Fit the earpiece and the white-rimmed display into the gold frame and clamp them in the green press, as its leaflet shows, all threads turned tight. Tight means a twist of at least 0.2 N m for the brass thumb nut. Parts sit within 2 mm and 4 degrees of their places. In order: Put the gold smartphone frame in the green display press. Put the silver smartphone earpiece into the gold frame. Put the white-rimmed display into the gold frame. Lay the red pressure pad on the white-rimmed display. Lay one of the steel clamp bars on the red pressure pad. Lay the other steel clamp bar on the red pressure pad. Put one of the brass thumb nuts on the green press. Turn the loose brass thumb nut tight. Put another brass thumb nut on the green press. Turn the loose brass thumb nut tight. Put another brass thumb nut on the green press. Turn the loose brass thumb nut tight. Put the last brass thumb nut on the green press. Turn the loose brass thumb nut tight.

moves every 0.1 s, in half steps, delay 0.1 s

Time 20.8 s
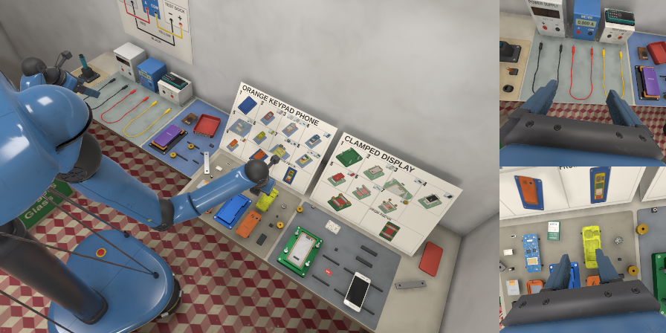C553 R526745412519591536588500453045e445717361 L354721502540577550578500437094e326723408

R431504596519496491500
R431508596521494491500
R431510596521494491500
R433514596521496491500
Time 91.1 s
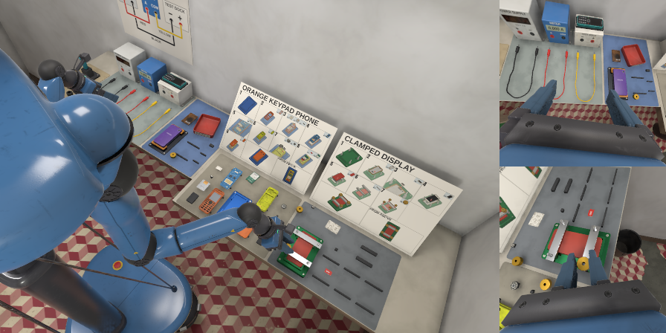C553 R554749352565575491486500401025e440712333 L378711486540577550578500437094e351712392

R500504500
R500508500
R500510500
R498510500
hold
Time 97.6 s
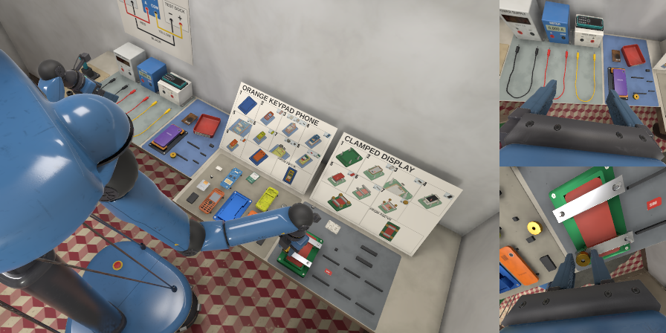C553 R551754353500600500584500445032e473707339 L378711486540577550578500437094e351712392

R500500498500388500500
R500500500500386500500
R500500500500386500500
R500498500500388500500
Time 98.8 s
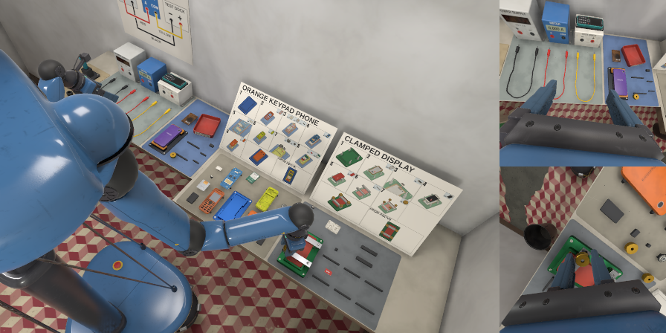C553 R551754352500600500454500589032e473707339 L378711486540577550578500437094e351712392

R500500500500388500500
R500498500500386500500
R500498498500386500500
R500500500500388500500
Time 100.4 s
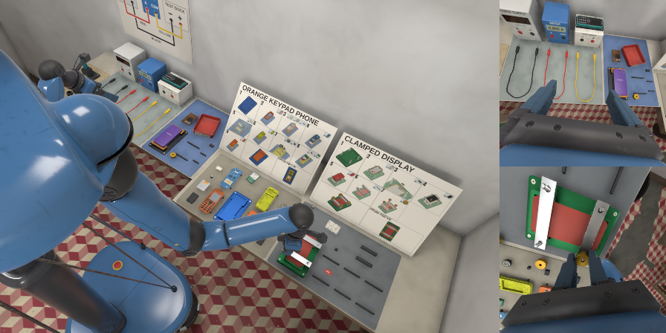C553 R551754352500600500495500400025e473707339 L378711486540577550578500437094e351712392

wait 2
R500500500500548500500
R500500500500598500500
R500500500500612500500
R500500500500612500500
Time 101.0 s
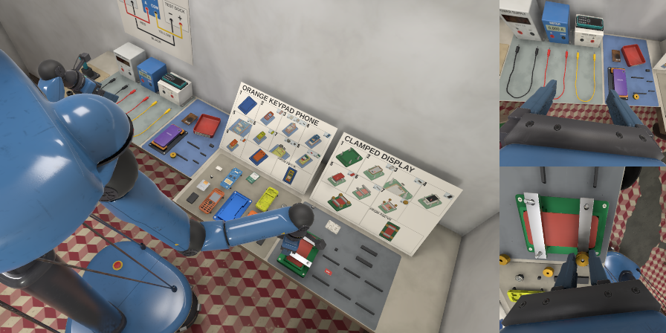C553 R551754352500600500449500414025e473707339 L378711486540577550578500437094e351712392

R500500500500612500500
R500500498500614500500
R500500498500614500500
R500500498500614500500
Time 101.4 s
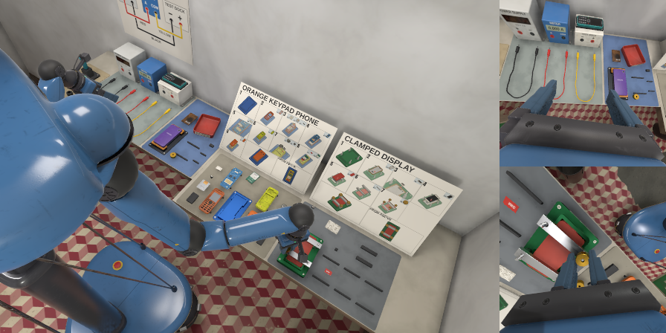C553 R551754353500600500401500484025e473707339 L378711487540577550578500437094e351712392

R500500498500614500500
R500500498500612500500
R498500498500612500500
R498500498500614500500
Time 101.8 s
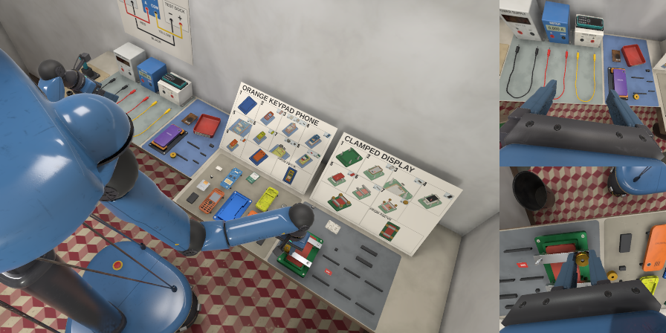C553 R551754353500600500424500565025e473707339 L378711487540577550578500437094e351712392

R498500498500614500500
R498500498500614500500
R498500500500614500500
R498500500500612500500
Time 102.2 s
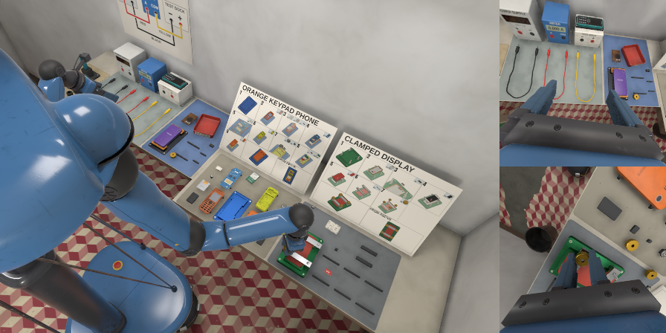C553 R551754352500600500502500600025e473707339 L378711487540577550578500437094e351712392

R498500500500612500500
R498500500500614500500
R498500500500614500500
R498500500500612500500
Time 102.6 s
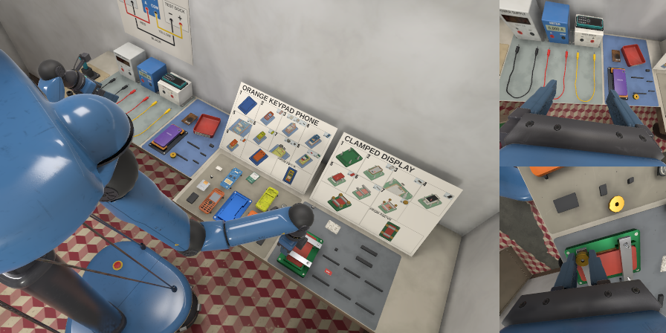C553 R551754352500600500578500562025e473707339 L378711486540577550578500437094e351712392

R498500500500612500500
R498500500500612500500
R498500500500614500500
R500500500500614500500
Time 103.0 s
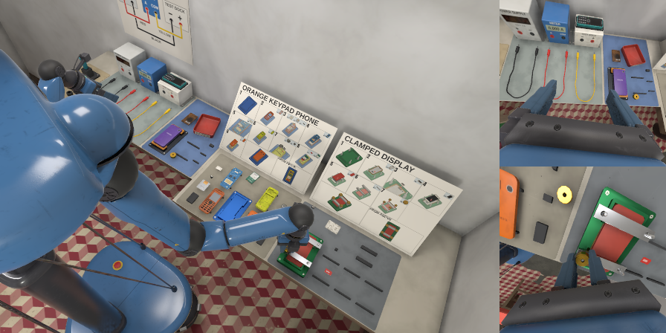C553 R551754352500600500598500480025e473707339 L378711486540577550578500437094e351712392

R500500500500614500500
R500500500500608500510
R500500500500580500507
R500500500500546500500
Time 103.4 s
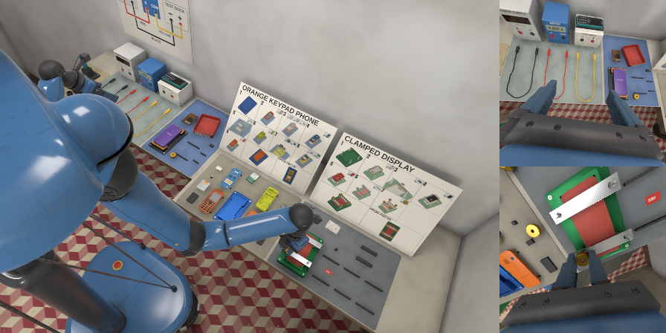C553 R551754352500600500552500415025e473707339 L378711486540577550578500437094e351712392

R500500500500520500500
R500500500500506500500
hold
hold
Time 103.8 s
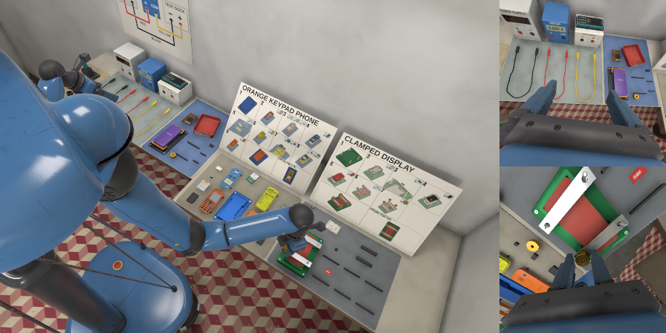C553 R551754352500600500539500408032e473707339 L378711486540577550578500437094e351712392

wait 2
R500498500500452500500
R500498500500402500500
R500500500500388500500
R500500500500388500500
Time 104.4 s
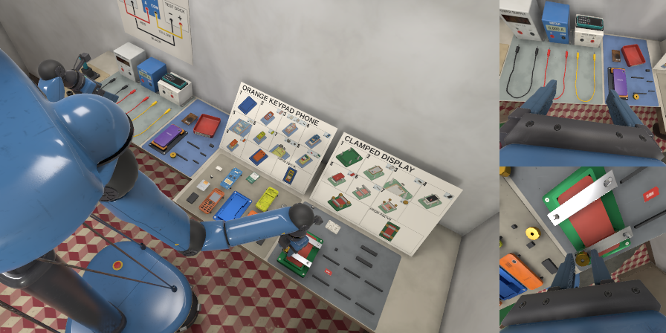C553 R551754352500600500577500436032e473707339 L378711486540577550578500437094e351712392

R500500500500388500500
R500500500500388500500
R500500500500386500500
R500498500500386500500
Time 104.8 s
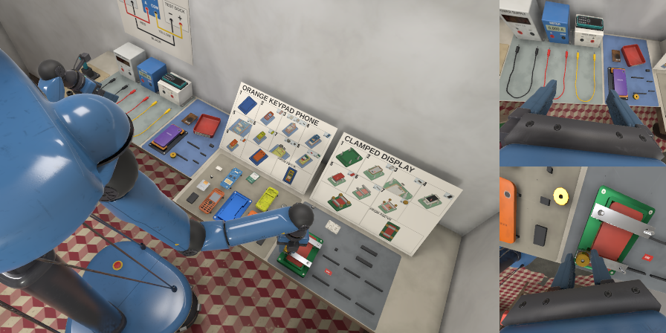C553 R551754352500600500598500518032e473707339 L378711486540577550578500437094e351712392

R500498500500388502500
R498500500500388502500
R500500500500386500500
R500500498500386500500
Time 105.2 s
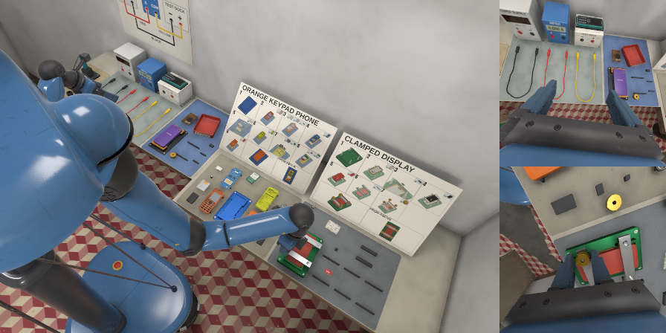C553 R551754353500600500549500587032e473707339 L378711486540577550578500437094e351712392

R500500498500386500500
R500500500500388500500
R500498500500388500500
R500498500500388500500
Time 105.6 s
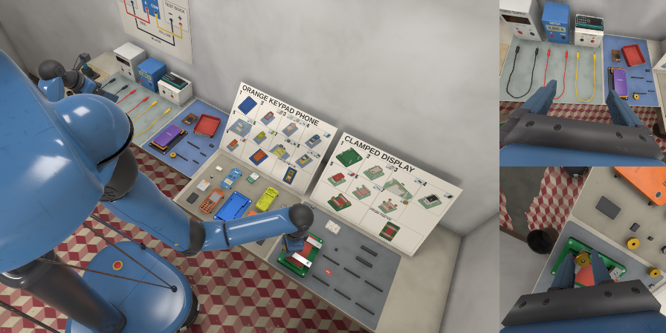C553 R551754352500600500464500593032e473707339 L378711486540577550578500437094e351712392

R500500500500388500500
R500500500500386500500
R500500500500386500500
R500500500500388500500
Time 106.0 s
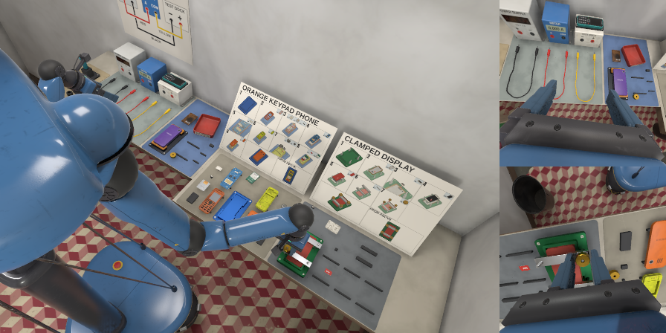C553 R551754352500600500405500532032e473707339 L378711486540577550578500437094e351712392

R500500500500388500500
R500498500500386500500
R500498500500386500500
R500500500500386500500
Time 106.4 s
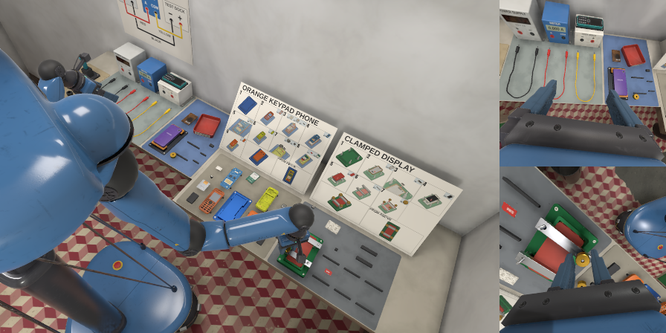C553 R551754352500600500415500448032e473707339 L378711486540577550578500437094e351712392

R498500500500388500500
R500500500500394498480
R500500500500420500500
R500498500500454500500
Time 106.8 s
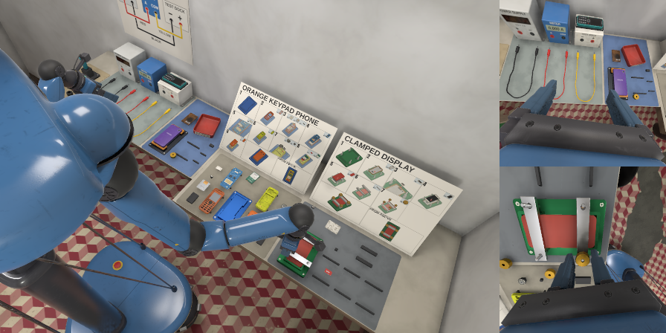C553 R551754352500600500480500402032e473707339 L378711486540577550578500437094e351712392

R500498500500480500500
R500500500500494500500
hold
hold
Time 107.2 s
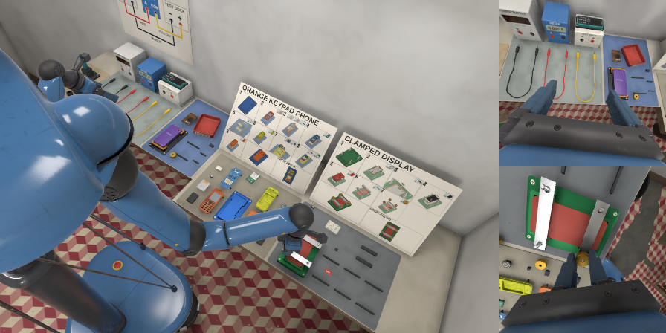C553 R551754352500600500494500400025e473707339 L378711486540577550578500437094e351712392

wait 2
R500500500500548500500
R500500500500598500500
R500500500500612500500
R500500500500612500500
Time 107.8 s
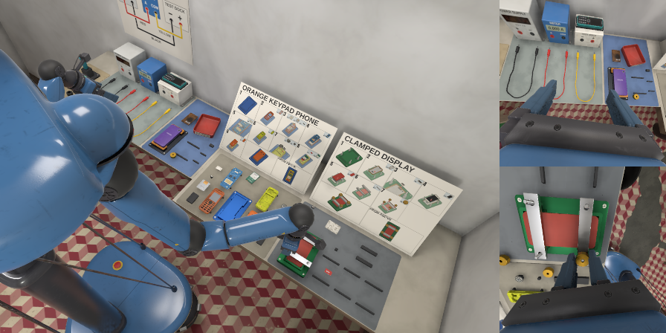C553 R551754352500600500449500414025e473707339 L378711486540577550578500437094e351712392

R500500500500612500500
R500500500500612500500
R500500500500614500500
R500500500500614500500
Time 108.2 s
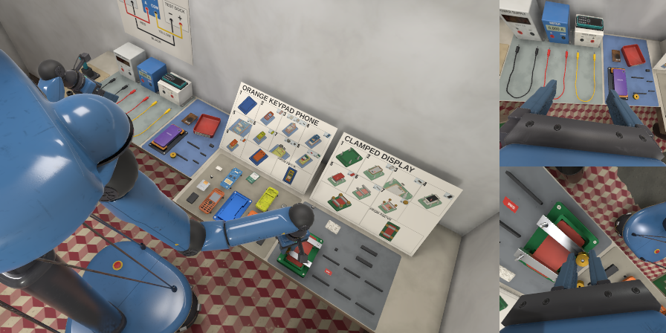C553 R551754352500600500401500484025e473707339 L378711486540577550578500437094e351712392

R500500500500614500500
R500500500500614500500
R500500500500612500500
R500500500500612500500
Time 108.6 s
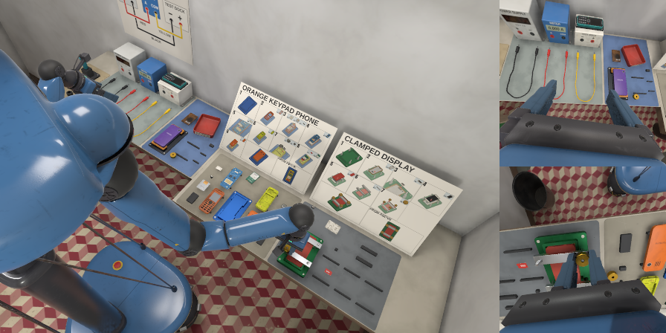C553 R551754352500600500425500566025e473707339 L378711486540577550578500437094e351712392

R500500500500614500500
R498500500500614500500
R498500500500612500500
R498500500500612500500
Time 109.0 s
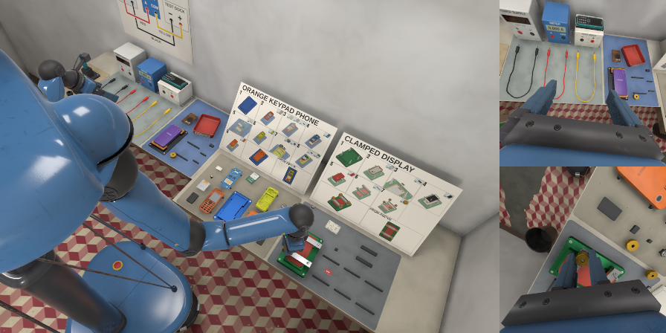C553 R551754352500600500502500600025e473707339 L378711486540577550578500437094e351712392

R498500500500614500500
R498500500500614500500
R500500500500612500500
R500500500500612500500
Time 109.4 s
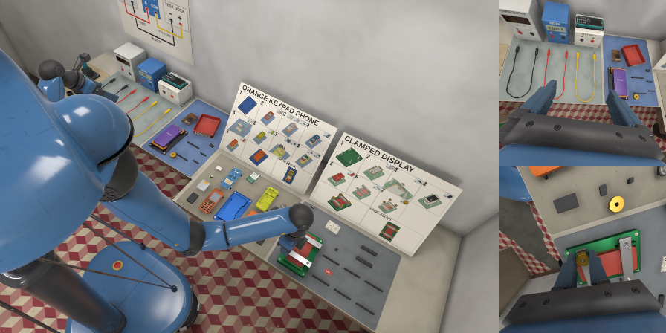C553 R551754352500600500578500562025e473707339 L378711486540577550578500437094e351712392

R500500500500614500500
R498500500500614500500
R498500500500612500500
R500500500500612500500
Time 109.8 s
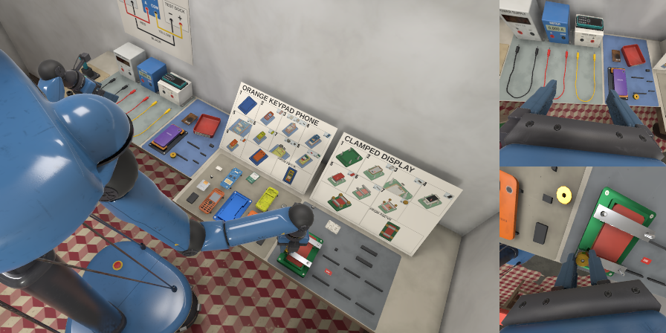C553 R551754352500600500598500480025e473707339 L378711486540577550578500437094e351712392

R500500500500614500500
R500500500500608500510
R500500500500580500507
R500500500500548500500
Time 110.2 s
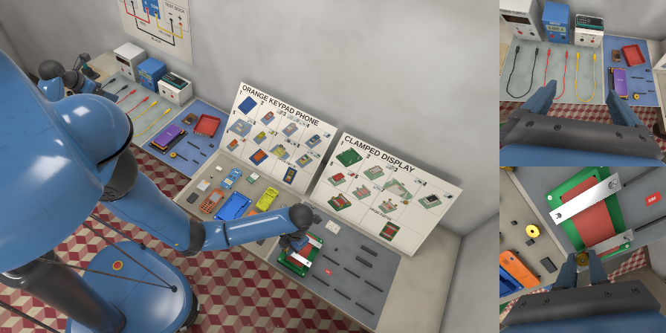C553 R551754352500600500552500415025e473707339 L378711486540577550578500437094e351712392

R500500500500522500500
hold
hold
hold
